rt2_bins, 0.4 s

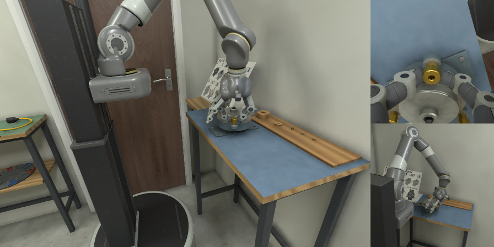R 476 -140 86, 7 17 -98, -92 40 0, 19, tips 0 -23 175, 30 101 174, 0 19 177, -30 101 174. Camera 176 -758 372, 15 90 -41, 98 -19 -7

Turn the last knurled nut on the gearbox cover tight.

0 128 128 128 128 128 95 250 128 128 128 128 127 128 128 128 128 128 126 130
